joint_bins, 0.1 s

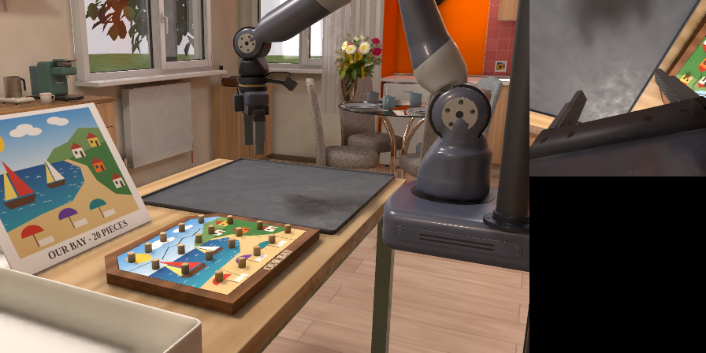R joints -9 31 90 0 60 -31, 488 70 148, -1 0 -100, -64 77 1, 110. Torso joints 505. Base. Camera -79 1138 376, 44 -87 -24, -89 -45 0

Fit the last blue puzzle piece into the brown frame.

done
